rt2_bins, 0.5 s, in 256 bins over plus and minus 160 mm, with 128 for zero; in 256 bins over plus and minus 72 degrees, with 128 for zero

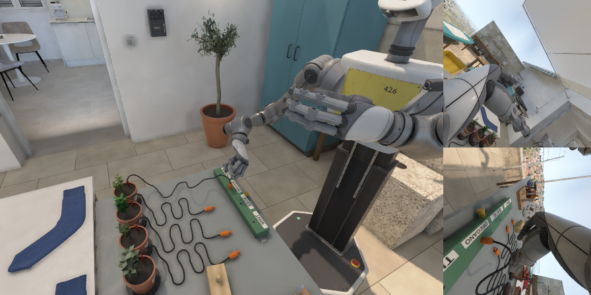R 481 -298 124, 72 -7 -69, 13 99 4, 18, tips 16 27 122, 17 75 123, 7 47 79, -11 44 70. L 571 26 614, 13 -98 12, -98 -15 -15, 104, tips 9 10 133, 25 -112 135, 7 -113 135, -11 -113 131. Base. Camera 960 249 777, -51 -64 -58, -79 62 2

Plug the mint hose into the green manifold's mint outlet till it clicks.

0 179 133 133 135 176 129 210 128 127 128 128 128 128 128 128 129 128 128 129 128 128 128 128 128 128 0 128 128 128 128 128 128 128 128 128 128 128 128 128 128 128
